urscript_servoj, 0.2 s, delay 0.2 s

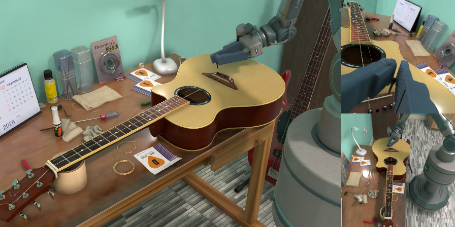R joints 34 51 107 73 77 24, 556 -79 159, 38 87 -32, 91 -41 -1, 5. Torso joints 27. Camera -293 861 786, 62 -55 -56, -66 -76 1
servoj([0.5997, 0.8836, 1.8608, 1.2757, 1.3454, 0.4128])
rq_move(241)
set_torso([0.027])

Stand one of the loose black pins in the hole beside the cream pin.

servoj([0.6816, 0.8885, 2.0539, 1.4969, 1.3825, 0.1953])
rq_move(246)
